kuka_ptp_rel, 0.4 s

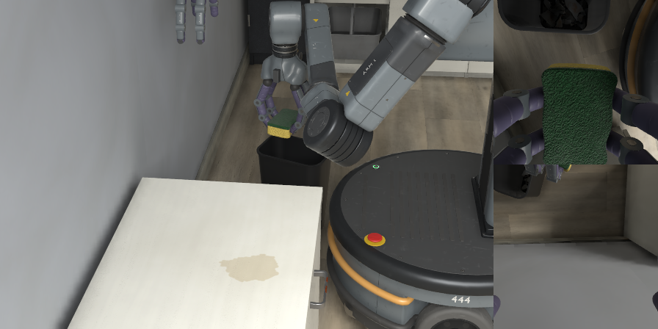R joints 84 35 -74 105 88 -103 -20, 614 -56 683, 0 0 -100, 0 100 0, 151, tips 22 -87 176, 22 87 176, -22 87 176, -22 -87 176. L joints 34 15 -74 112 39 -106 63, 418 -102 417, 0 1 -100, -95 32 0, 47, tips 22 36 176, 22 -30 177, -22 -31 177, -22 32 177. Torso joints 268. Camera 229 1717 1341, 14 -86 -50, -99 -14 -2

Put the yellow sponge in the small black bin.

L: PTP_REL {A1 1.79, A2 -12.79, A3 -5.10, A4 -15.05, A5 -1.76, A6 4.28, A7 1.43}
L: GRIP(31.2)
